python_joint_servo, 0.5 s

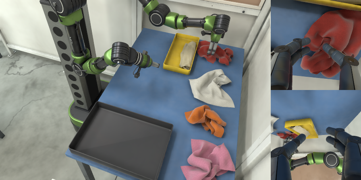R joints 15 -6 141 41 -89 -157, 430 -139 150, 7 70 -71, -100 7 -3, 45, tips 0 -32 146, 12 31 147, -12 31 147. L joints -7 46 58 -41 -108 -90, 710 205 58, 0 -1 -100, -7 100 -1, 27, tips 0 24 146, 12 -20 147, -12 -20 147. Torso joints 525. Base. Camera 665 -932 892, -24 61 -75, 93 37 0
right.servo_j([0.260, -0.097, 2.458, 0.710, -1.557, -2.737])
right.gripper.move(0.045)
right.move_thumb(0.000, -0.032, 0.146)
right.move_index(0.012, 0.031, 0.147)
right.move_middle(-0.012, 0.031, 0.147)
left.servo_j([-0.131, 0.808, 1.013, -0.710, -1.893, -1.576])
left.gripper.move(0.027)
left.move_thumb(0.000, 0.024, 0.146)
left.move_index(0.012, -0.020, 0.147)
left.move_middle(-0.012, -0.020, 0.147)
torso.move(0.525)
base.move(0.000, 0.000, 0.000)

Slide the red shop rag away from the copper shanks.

right.move_thumb(0.000, -0.031, 0.146)
right.move_middle(-0.012, 0.030, 0.147)
left.servo_j([-0.147, 0.713, 1.186, -0.681, -1.726, -1.891])
left.gripper.move(0.045)
left.move_thumb(0.000, 0.031, 0.145)
left.move_index(0.012, -0.030, 0.147)
left.move_middle(-0.012, -0.029, 0.147)
